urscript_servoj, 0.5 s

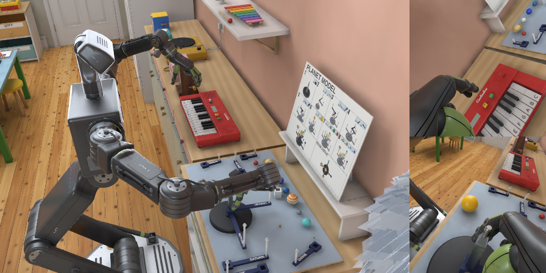R joints 80 59 -85 74 129 -95 -70, 414 -321 866, -38 2 -92, -2 100 3, 46, tips 15 15 124, 24 76 126, 6 76 125, -10 40 66, -21 39 58. L joints 106 85 -81 123 96 -74 16, 393 309 1025, 0 0 -100, -90 43 0, 96, tips 15 12 123, 24 -105 124, 6 -106 125, -10 -40 66, -22 -39 60. Torso joints 340. Base. Camera 137 -1320 1802, 17 82 -54, 97 -23 -5
servoj([1.3900, 1.0384, -1.4863, 1.2901, 2.2486, -1.6546, -1.2171]) # right
rq_move(133) # right
set_thumb([0.015, 0.015, 0.124]) # right
set_index([0.024, 0.076, 0.126]) # right
set_middle([0.006, 0.076, 0.125]) # right
set_ring([-0.010, 0.040, 0.066]) # right
set_little([-0.021, 0.039, 0.058]) # right
servoj([1.8546, 1.4787, -1.4115, 2.1496, 1.6697, -1.2989, 0.2711]) # left
rq_move(0) # left
set_thumb([0.015, 0.012, 0.123]) # left
set_index([0.024, -0.105, 0.124]) # left
set_middle([0.006, -0.106, 0.125]) # left
set_ring([-0.010, -0.040, 0.066]) # left
set_little([-0.022, -0.039, 0.060]) # left
set_torso([0.340])
set_base([0.000, 0.000, 0.0000])

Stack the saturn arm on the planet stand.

servoj([1.4170, 1.0371, -1.4718, 1.2923, 2.2559, -1.6957, -1.1881]) # right
rq_move(157) # right
set_thumb([0.015, 0.022, 0.124]) # right
set_index([0.024, 0.070, 0.126]) # right
set_middle([0.006, 0.071, 0.125]) # right
set_little([-0.021, 0.040, 0.060]) # right
servoj([1.8546, 1.4797, -1.4115, 2.1502, 1.6699, -1.2987, 0.2709]) # left
set_index([0.023, -0.106, 0.124]) # left
set_little([-0.021, -0.039, 0.060]) # left
set_base([0.000, 0.000, 0.0001])
